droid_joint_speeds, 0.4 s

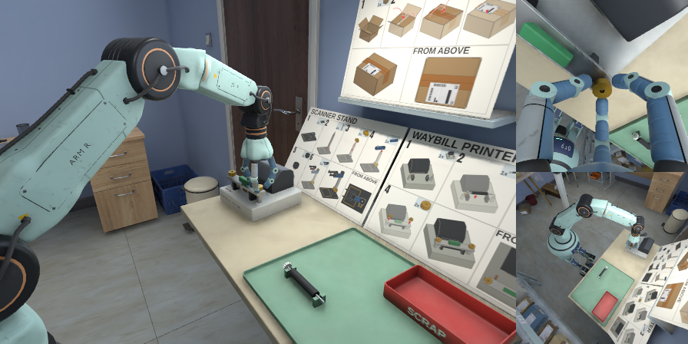R joints -13 37 66 -3 67 97, 579 136 106, -1 0 -100, 12 -99 0, 30, tips 0 -23 146, 20 11 146, -20 12 147. Torso joints 191. Base. Camera 32 -499 488, 60 70 -37, 75 -67 -5

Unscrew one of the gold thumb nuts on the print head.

[0.00, 0.00, 0.00, -0.01, 0.00, 2.10, 0.84, 0.000, 0.009, 0.000, -0.010, -0.005, 0.000, 0.008, -0.003, 0.000, 0.000, 0.000, 0.000, 0.000]
